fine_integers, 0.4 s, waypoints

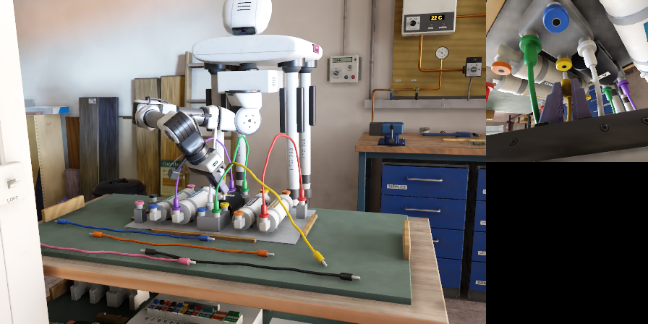R 655 72 127, -50 29 -82, -51 -86 1, 13. Base. Camera 1785 527 429, -93 -32 -18, -32 95 -2
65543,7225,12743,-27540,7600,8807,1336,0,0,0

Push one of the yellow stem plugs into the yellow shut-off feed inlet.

65402,7374,12677,-27505,7607,8956,29,1,3,0
